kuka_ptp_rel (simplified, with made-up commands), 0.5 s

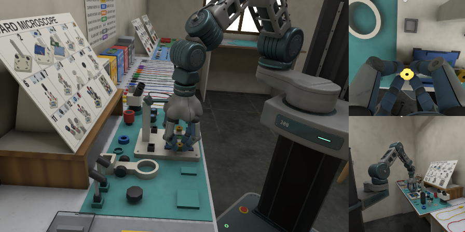R joints 106 -99 39 101 0 40 168, 416 -211 832, 0 0 -100, -100 -9 0, 22, tips 0 -20 157, 21 0 158, 0 21 157, -20 0 158. Torso joints 598. Base. Camera 868 204 1215, -64 -63 -43, -72 69 7

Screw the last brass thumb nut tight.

PTP_REL {A1 -1.45, A2 1.26, A3 -0.87, A4 1.34, A5 0.17, A6 -0.54, A7 -41.72}
GRIP(27.3)
SET_thumb({thumb_x 0.0, thumb_y -2.4, thumb_z 0.4})
SET_index({index_x 3.1, index_y 0.0, index_z -0.7})
SET_middle({middle_x 0.0, middle_y 3.5, middle_z -0.3})
SET_ring({ring_x -4.0, ring_y 0.0, ring_z -0.5})
SET_torso({t1 -1.8})
